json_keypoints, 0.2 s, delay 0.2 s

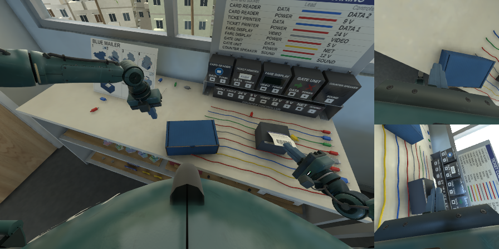R 388 -360 876, 94 30 -19, 21 -5 98, 0. L 527 135 895, 11 -15 -98, 2 -99 16, 0. Base. Head 0 50. Camera 106 0 1337, 64 0 -77, 0 -100 0
{"right": {"points": [276.0, -395.8, 898.9, 386.2, -359.8, 866.2, 390.5, -360.8, 885.8]}, "left": {"points": [514.2, 153.6, 1012.6, 527.4, 125.4, 896.3, 527.0, 145.1, 893.2]}, "base": [0.0, 0.0, 0.000], "head": [0.000, 0.872]}

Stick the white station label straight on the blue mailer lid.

{"right": {"points": [265.3, -393.4, 918.2, 375.5, -357.1, 885.7, 379.7, -358.1, 905.4]}, "left": {"points": [514.1, 153.7, 1012.5, 527.4, 125.3, 896.3, 527.0, 145.2, 893.1]}, "base": [0.0, 0.1, 0.000]}
